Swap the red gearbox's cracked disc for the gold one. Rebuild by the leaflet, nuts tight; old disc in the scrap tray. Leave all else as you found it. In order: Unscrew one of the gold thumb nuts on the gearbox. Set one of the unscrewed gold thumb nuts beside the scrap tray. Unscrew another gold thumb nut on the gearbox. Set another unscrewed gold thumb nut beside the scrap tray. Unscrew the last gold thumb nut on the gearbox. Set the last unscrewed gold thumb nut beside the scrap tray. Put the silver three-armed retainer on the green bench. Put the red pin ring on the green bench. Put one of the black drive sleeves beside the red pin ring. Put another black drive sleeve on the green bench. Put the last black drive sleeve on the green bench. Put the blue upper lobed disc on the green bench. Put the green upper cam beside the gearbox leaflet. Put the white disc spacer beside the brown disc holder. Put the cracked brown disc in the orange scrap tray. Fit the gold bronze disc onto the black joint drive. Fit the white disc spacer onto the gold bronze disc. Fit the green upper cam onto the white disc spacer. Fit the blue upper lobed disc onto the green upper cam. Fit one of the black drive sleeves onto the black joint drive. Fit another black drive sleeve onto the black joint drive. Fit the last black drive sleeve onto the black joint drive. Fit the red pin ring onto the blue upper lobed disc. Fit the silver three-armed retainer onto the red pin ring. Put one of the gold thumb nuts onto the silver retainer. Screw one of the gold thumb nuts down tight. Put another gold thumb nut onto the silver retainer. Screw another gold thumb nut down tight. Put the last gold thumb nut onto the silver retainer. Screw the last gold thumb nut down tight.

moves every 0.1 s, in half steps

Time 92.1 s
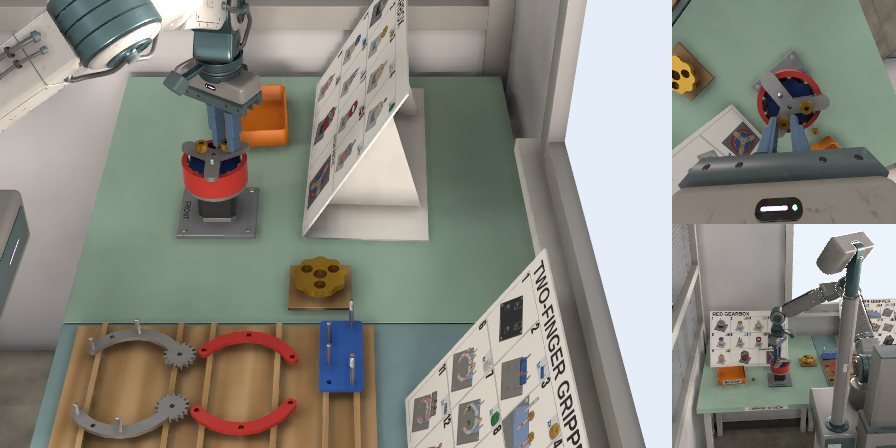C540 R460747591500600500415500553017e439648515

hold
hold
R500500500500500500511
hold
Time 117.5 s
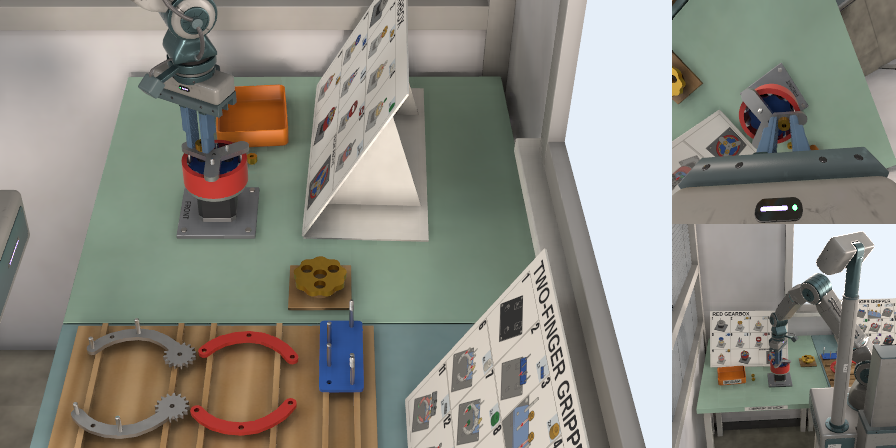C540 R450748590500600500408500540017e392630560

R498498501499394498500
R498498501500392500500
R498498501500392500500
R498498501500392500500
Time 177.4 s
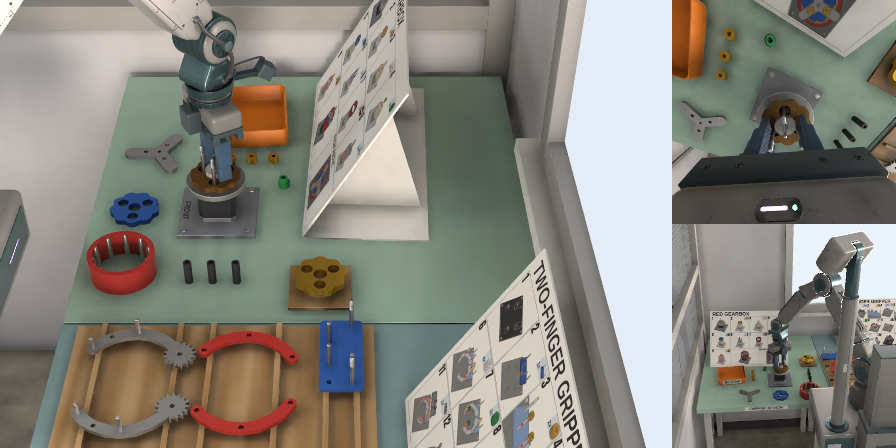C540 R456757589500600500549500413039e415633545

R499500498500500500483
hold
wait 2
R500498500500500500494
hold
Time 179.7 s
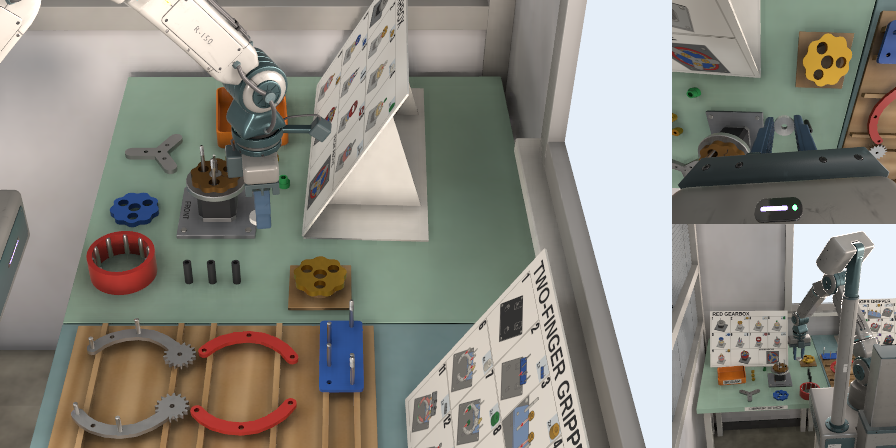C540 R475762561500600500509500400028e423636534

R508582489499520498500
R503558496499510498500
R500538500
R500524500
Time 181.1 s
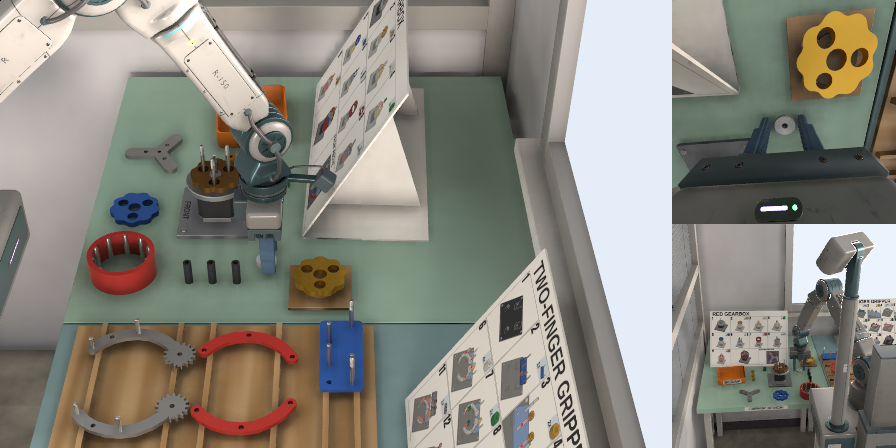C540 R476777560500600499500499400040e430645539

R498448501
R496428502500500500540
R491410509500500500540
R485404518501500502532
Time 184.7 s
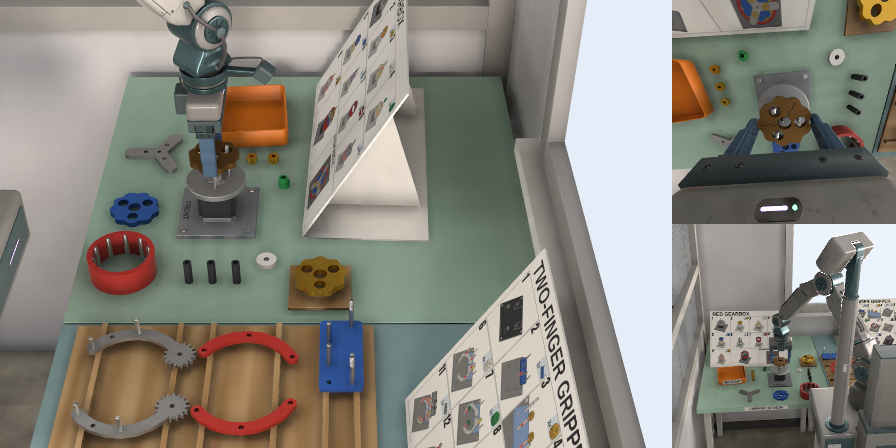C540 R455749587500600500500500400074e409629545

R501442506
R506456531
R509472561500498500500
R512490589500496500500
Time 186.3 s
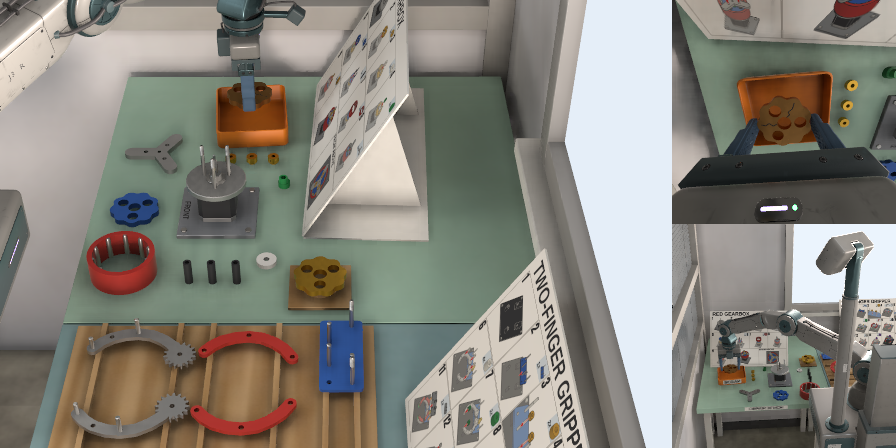C540 R464765650500600500508500400074e417677581

hold
hold
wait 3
R501496497
hold
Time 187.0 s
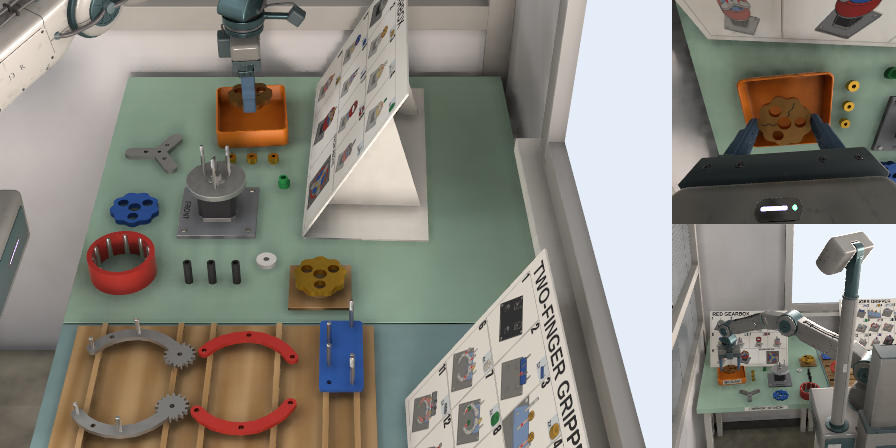C540 R465765650501600500508500400074e417677581

hold
hold
R504508495
R507520492501500502500
R505532493
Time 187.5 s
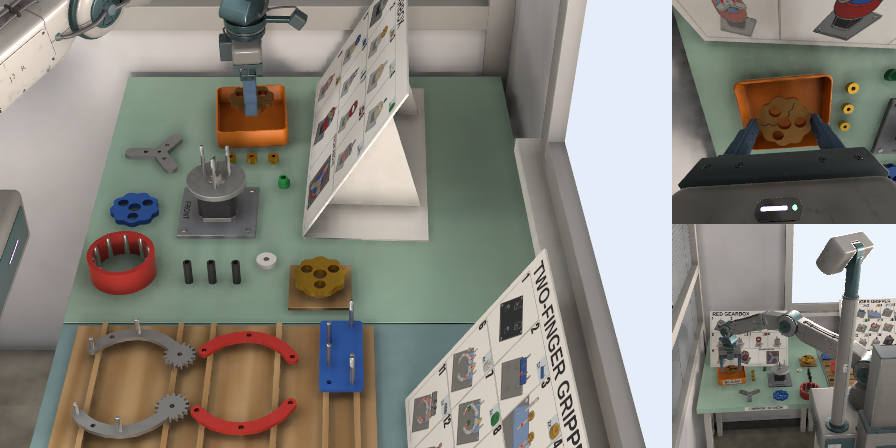C540 R465767649500600500508500400074e417678581

R503536496
R502532499
R502524499
R500520500
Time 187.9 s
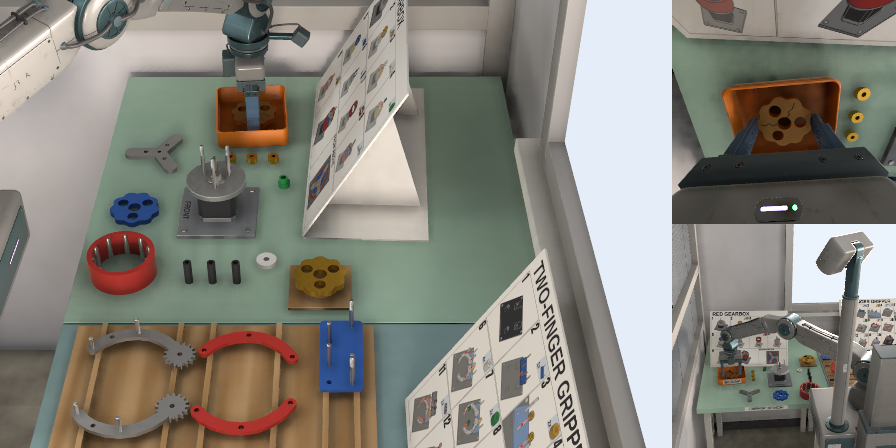C540 R466774648500600500508500400074e418683581

R500516500
R500508500
R499502498500500500510
hold
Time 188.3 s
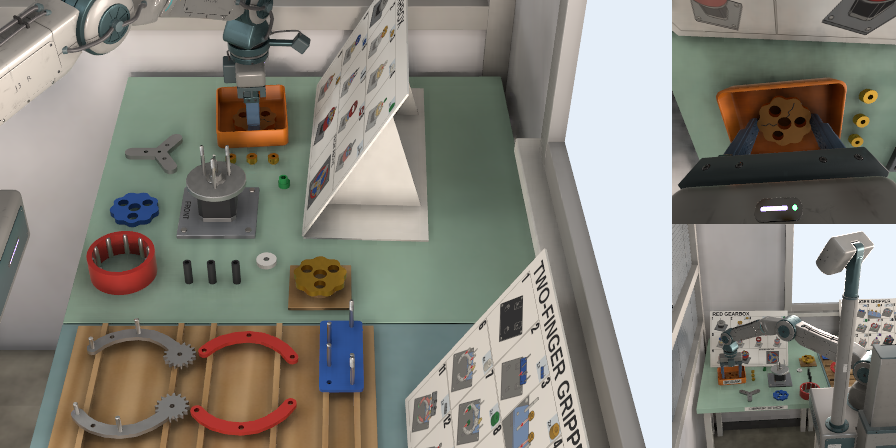C540 R466777649500600500508500400077e419684582

hold
hold
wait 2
R500488500
R500472500
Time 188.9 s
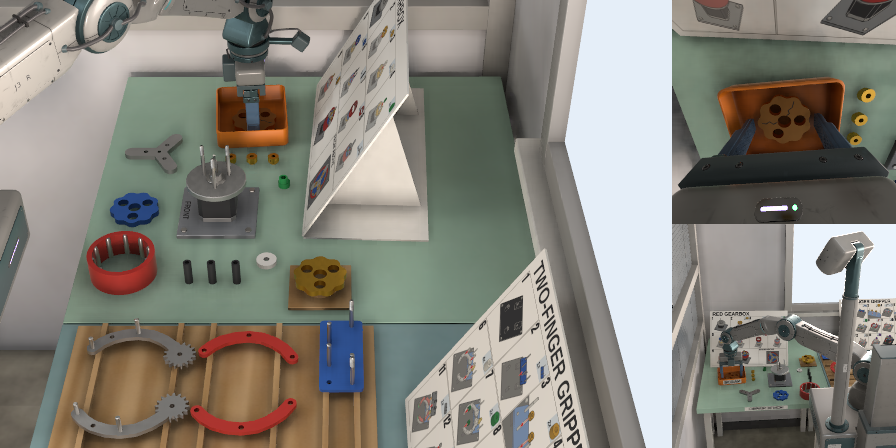C540 R466775649500600500508500400084e418684582

R500456500
R500448496
R505446479
R512446459499502498506
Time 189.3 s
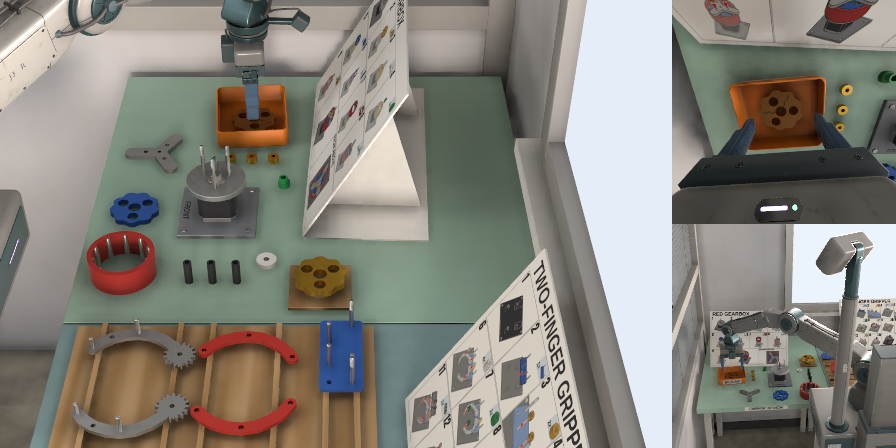C540 R466764646500600500508500400084e418676580

R519450435
R523452417
R526458406501502502500
R527462403
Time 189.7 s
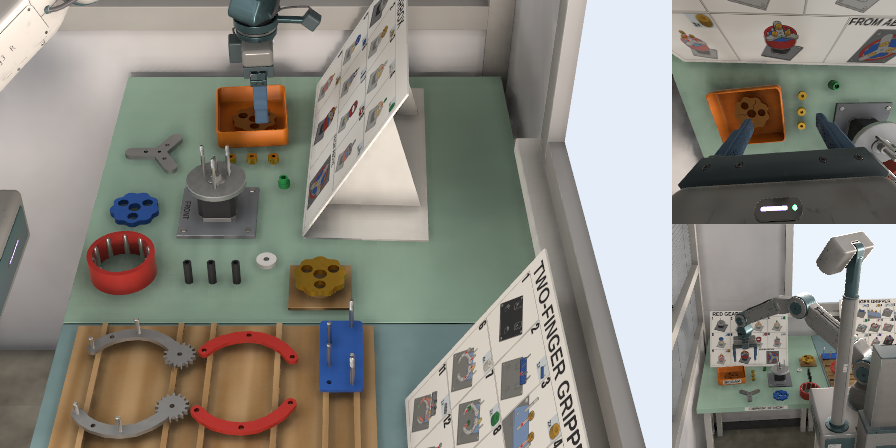C540 R472755628500600501507501400090e419659569

R527466403498502501500
R528468400
R528474400500504500500
R529476400
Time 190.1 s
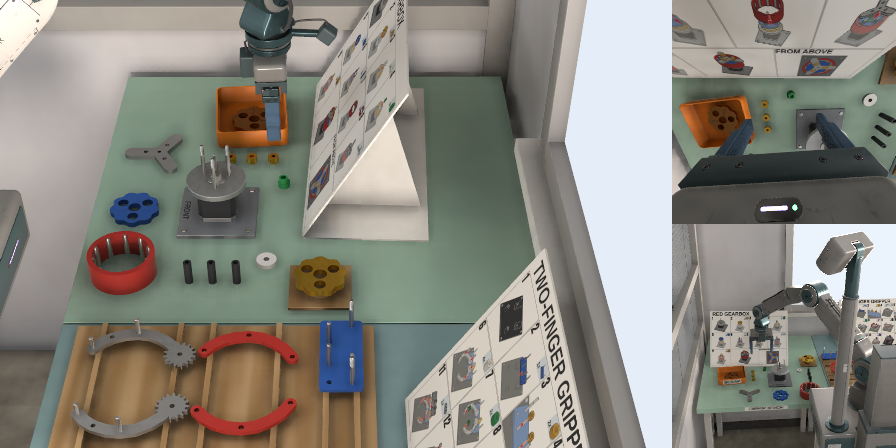C540 R478749607500600501505501400090e421647557

R529480400498502501500
R528482398498502501500
R528486398
R528490398500502500500
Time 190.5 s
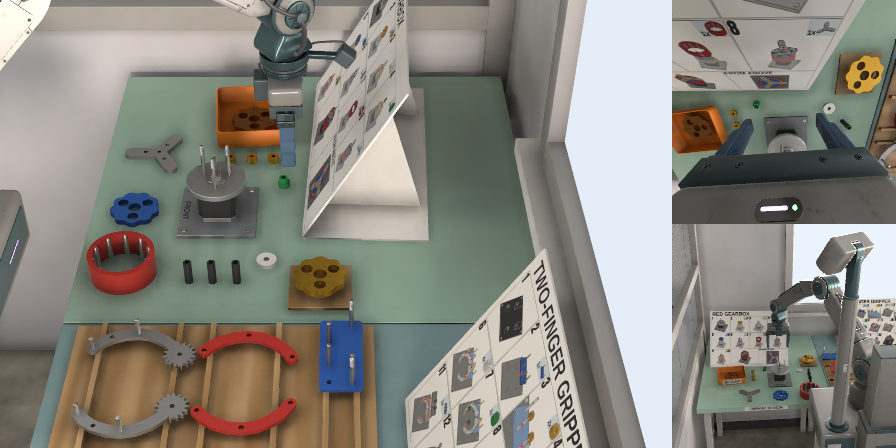C540 R484745585500600500504500400090e422639545

R528498398
R528502398498502501500
R528510398498504501500
R528520400
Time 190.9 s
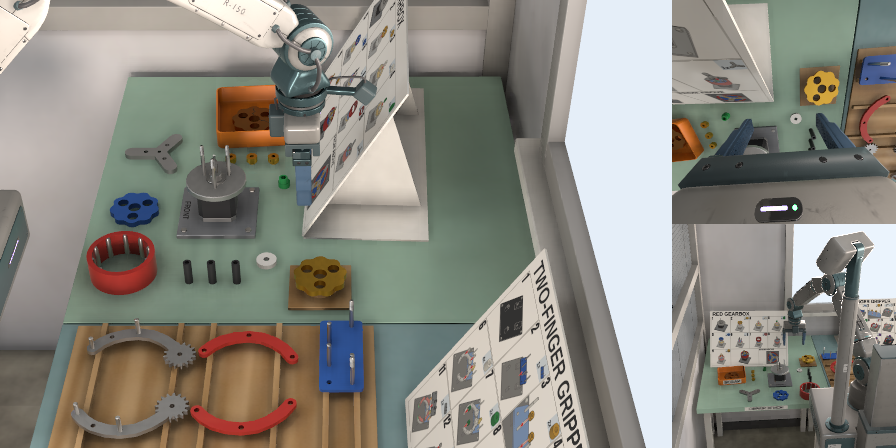C540 R490746563500600500502500400090e424636534

R526538406
R524552414499502498500
R519568435
R514574456500502500500
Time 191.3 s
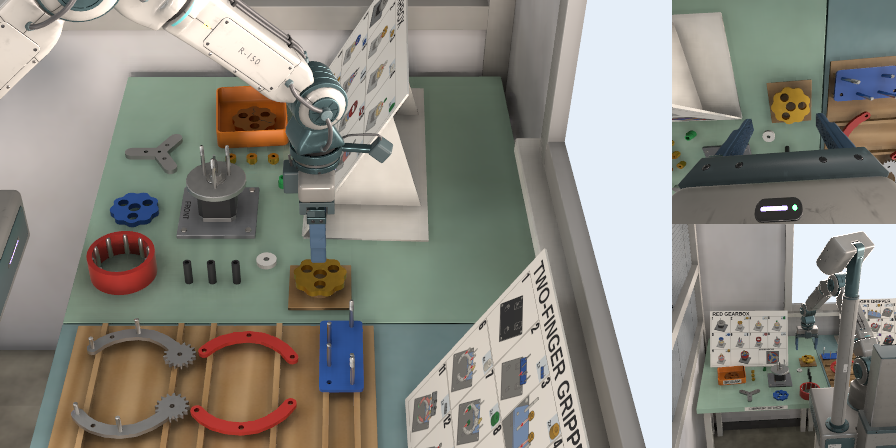C540 R495759547500600500501500400090e430640527

R508562477
R502540492
R499518498
hold
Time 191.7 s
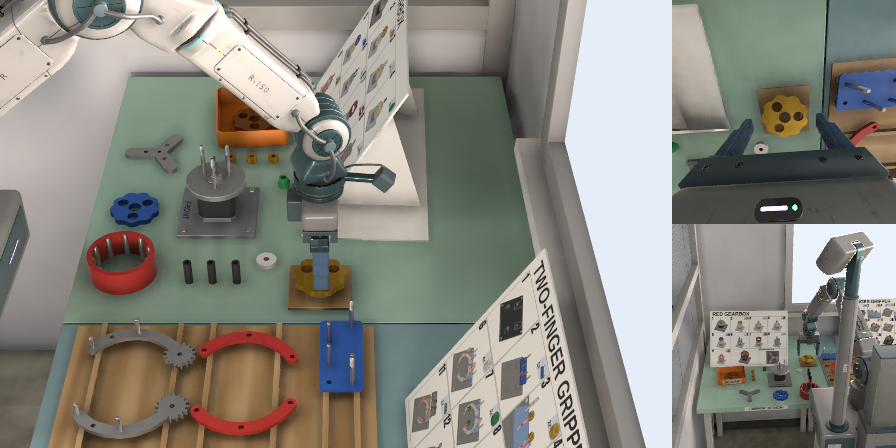C540 R495766545500600500500500400090e435645526

hold
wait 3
R497508499
R494516501
R496522500
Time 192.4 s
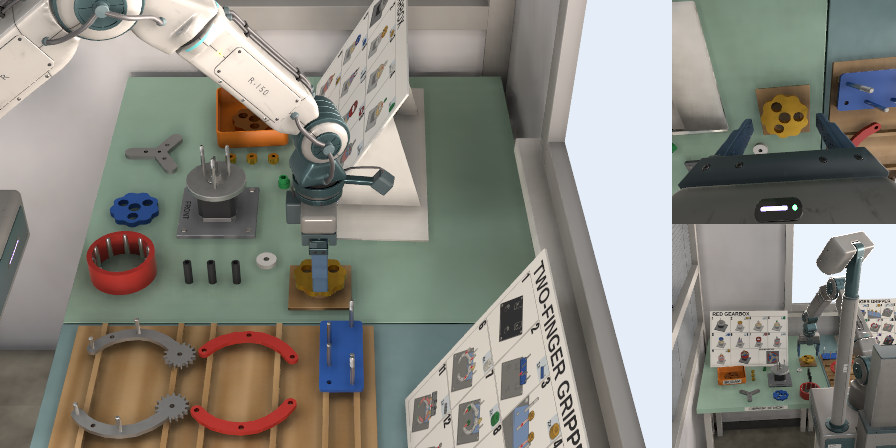C540 R495768545500600500500500400090e435646527

R497524499
R499522498
R500518500
R500510500
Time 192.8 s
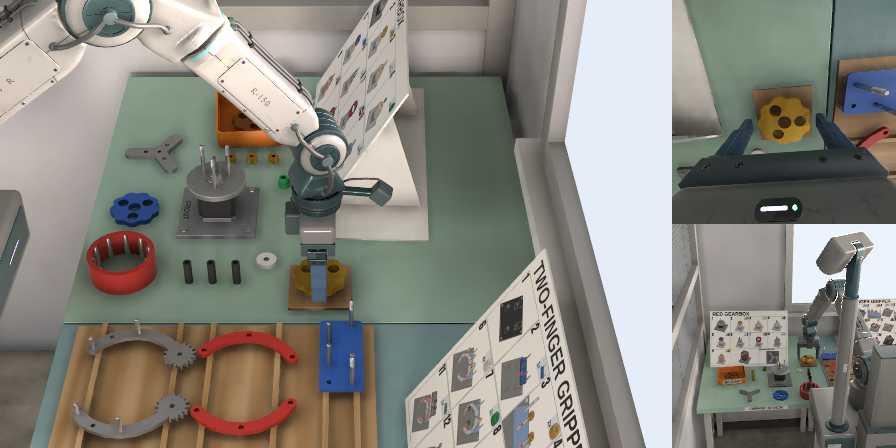C540 R494772545500600500500500400090e437649527

R500504500
hold
R500500500500500500477
hold
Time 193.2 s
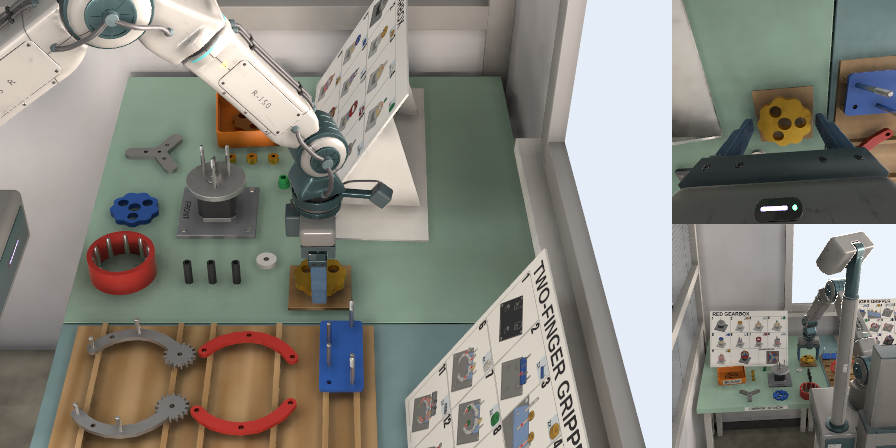C540 R494773545500600500500500400076e437649527

hold
hold
hold
R500500500500500500490
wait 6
R499486503
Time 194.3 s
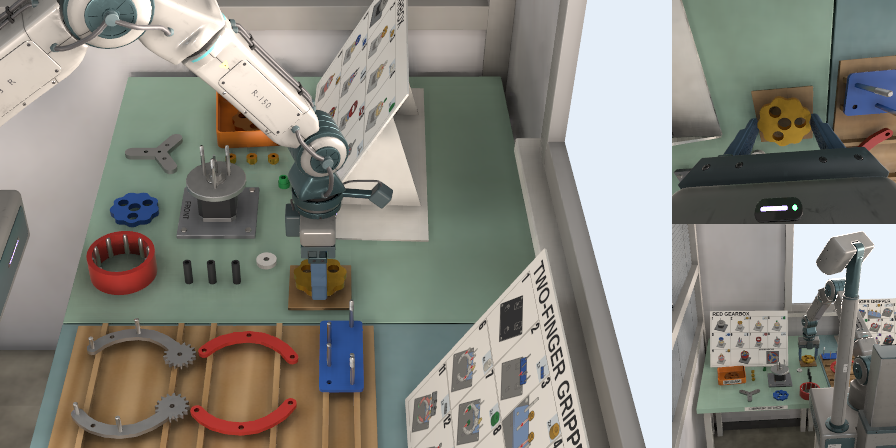C540 R494773545500600500500500400074e437649527

R497468504
R488442511
R478420521
R463416541
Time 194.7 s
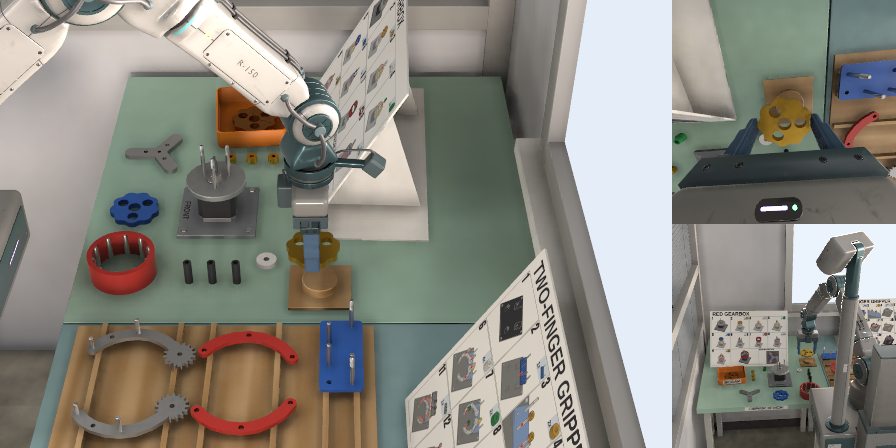C540 R491760549500600500500500400074e432642528

R450424555
R440438565
R435446568
R432456571
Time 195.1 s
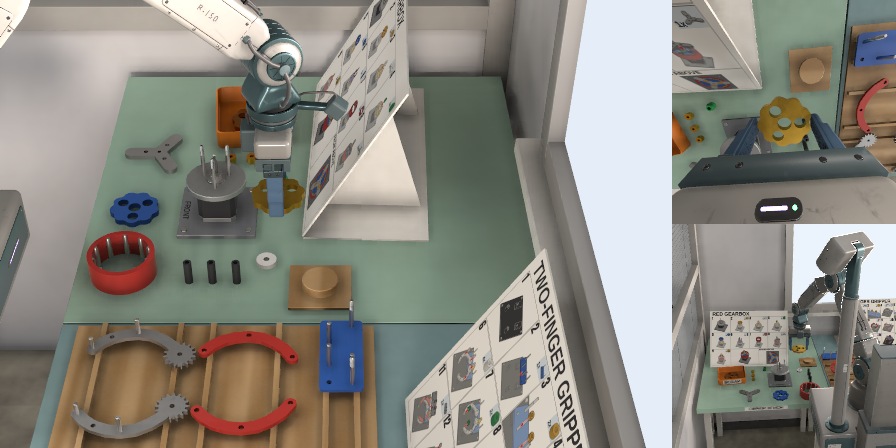C540 R478747563500600500500500400074e419631532

R431464574
R429472578
R426480577
R431494574
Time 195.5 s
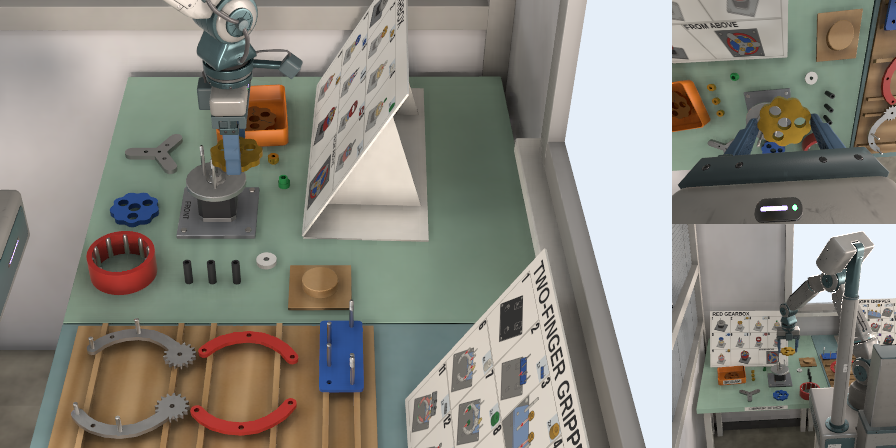C540 R463742579500600499500499400074e409626538

R438506566
R459516545
R479518523
R492512507
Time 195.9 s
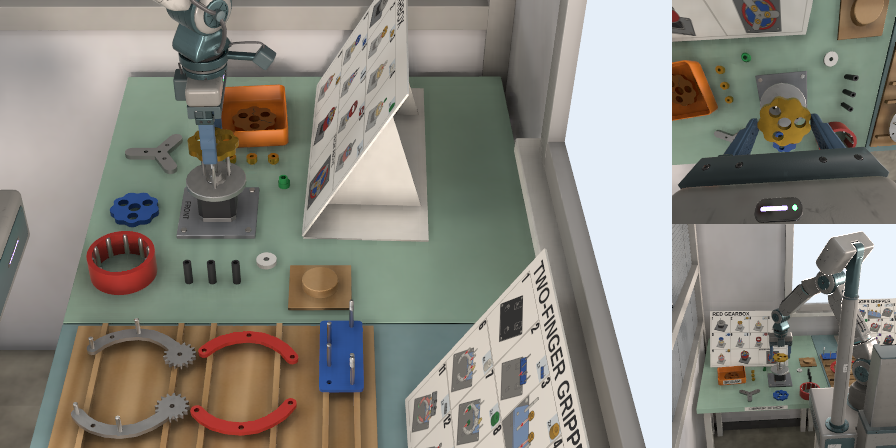C540 R455745587500600499500499400074e406627543

R496504502
hold
hold
hold
R502500499
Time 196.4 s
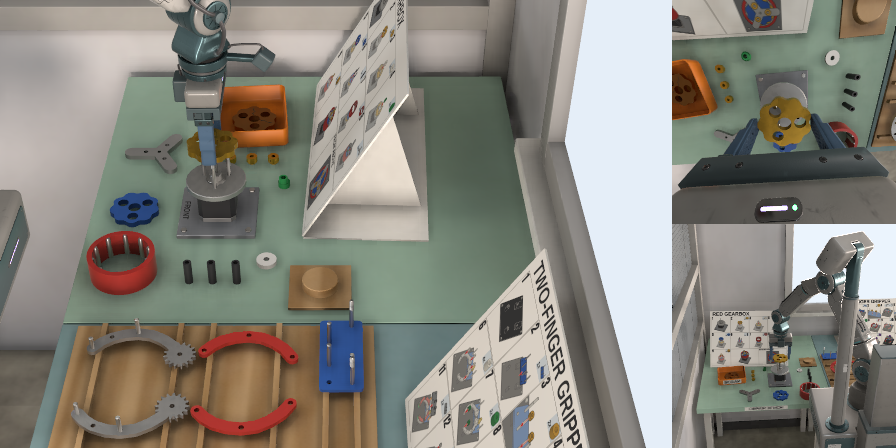C540 R455746588500600500500500400074e406627544

R502504499
R502508499
R501510497
R499510498
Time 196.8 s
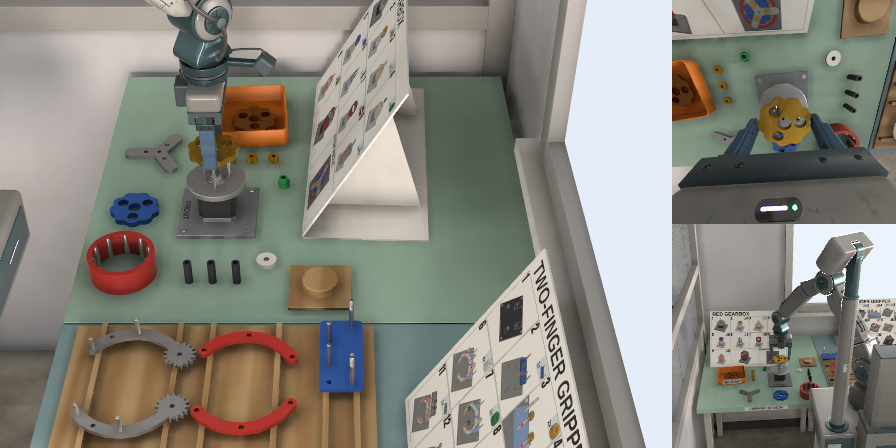C540 R455748587500600499500499400074e407628544

R500508500
R500508500
R500508500
R500510500
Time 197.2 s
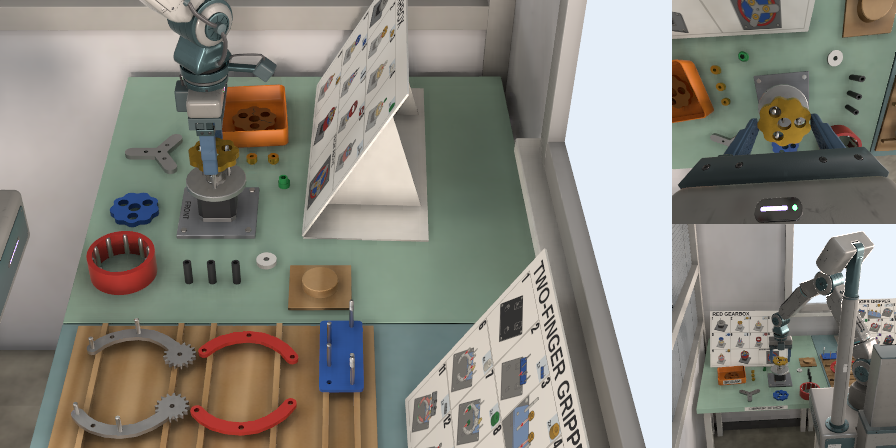C540 R455750587500600500500500400074e408629545

R500510500
R500510500
R499508498
R500508500
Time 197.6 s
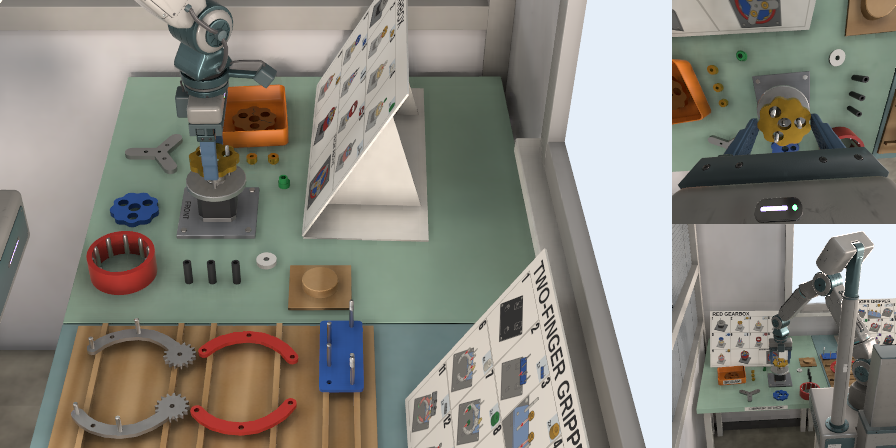C540 R455752587500600499500499400074e409630546

R500508500502500499500
R500508500
R499508498
R500510500
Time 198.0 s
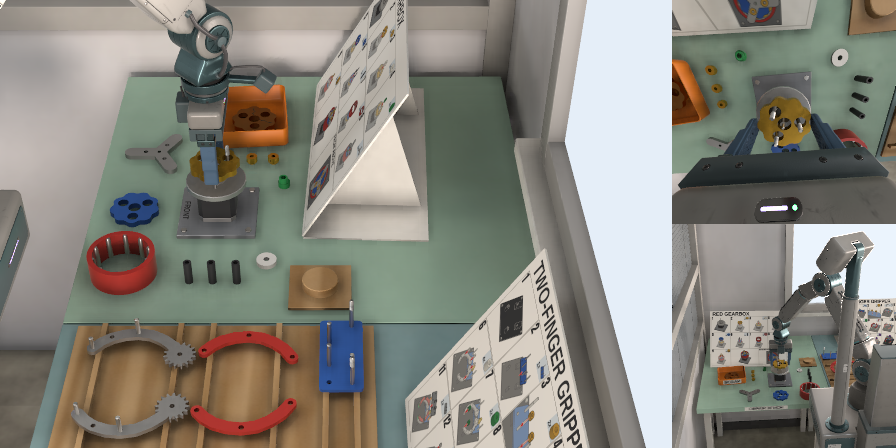C540 R455755587500600500500500400074e410631546

R500510500
R500510500
R499508498
R499508498
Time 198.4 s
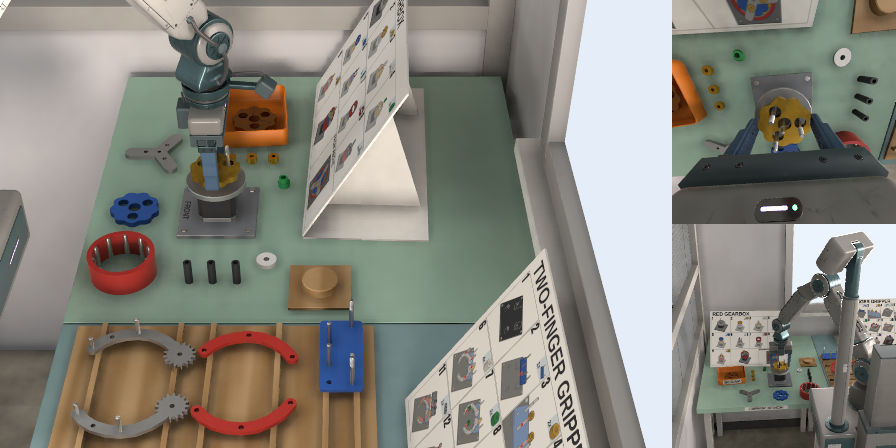C540 R455757587500600500500500400074e411632547

R500508500
R500510500
R500510500
R500506500
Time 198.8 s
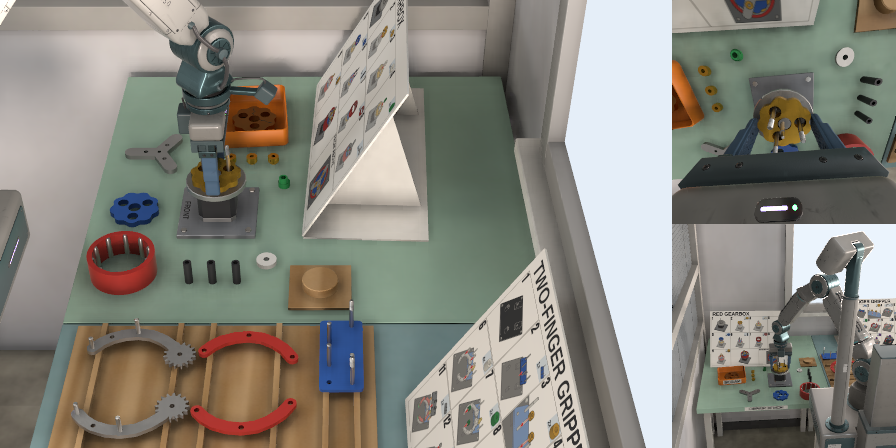C540 R455759587500600500500500400074e412633548

R500502500
hold
hold
R500502500500500500516
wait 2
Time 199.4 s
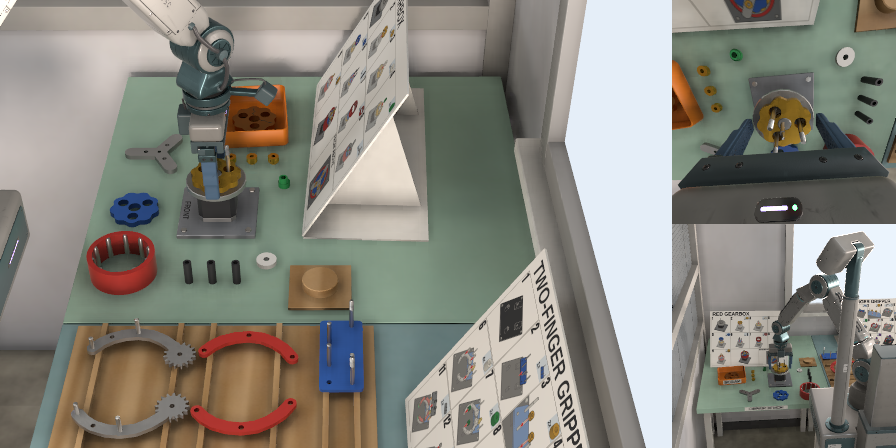C540 R455760587500600500500500400090e412634549

hold
R499490498
R499478498
R500462500
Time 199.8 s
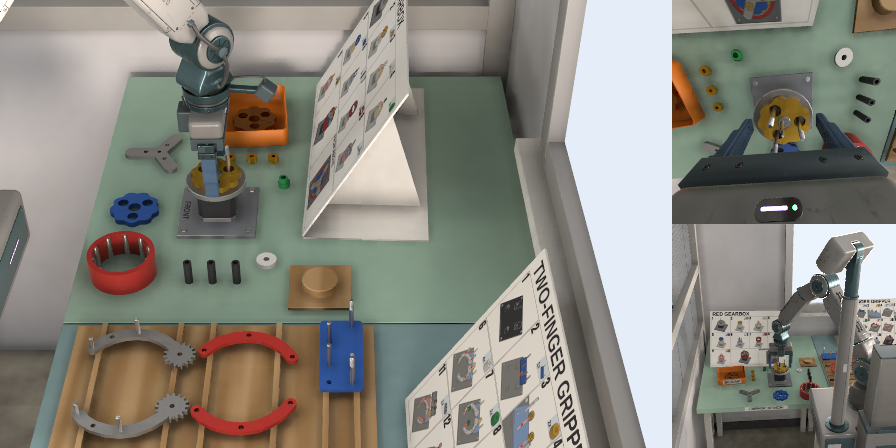C540 R455758587500600500500500400090e411632548

R500450500
R503442496
R507440487
R522448470500500500460
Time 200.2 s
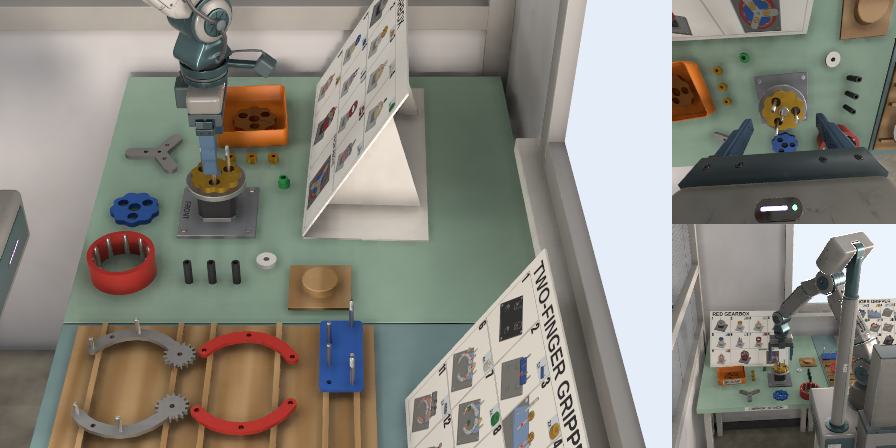C540 R456746586501600500500500400090e407627543

R542458443500500500460
R556480424500500500467
R563508415
R560538422
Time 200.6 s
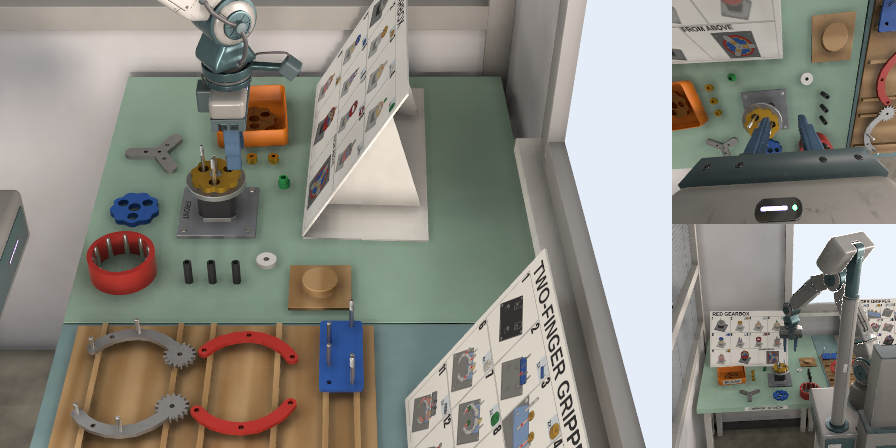C540 R466742572501600500500500400040e410626535

R551564431
R538580449
R526590468e558548498
R515580482
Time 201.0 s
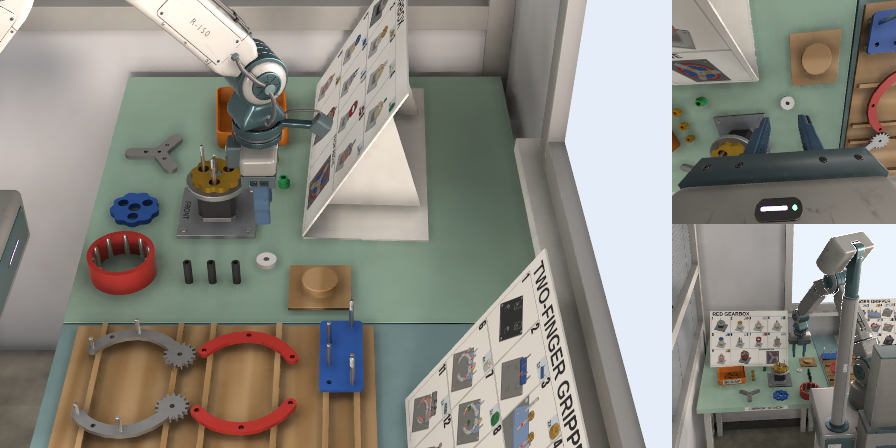C540 R475758561500600500500500400040e422634533

R507556492
R501530497
R499512498
hold
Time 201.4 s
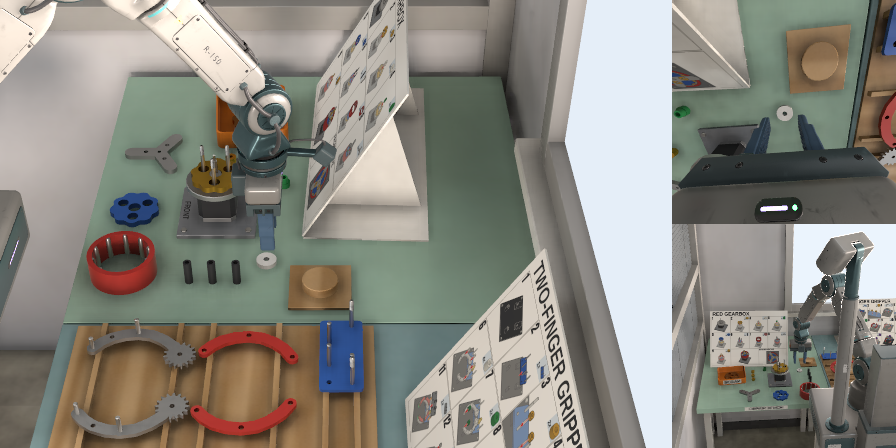C540 R476766560500600500500500400040e426638534

hold
hold
hold
R500512500498500501500
R500524500
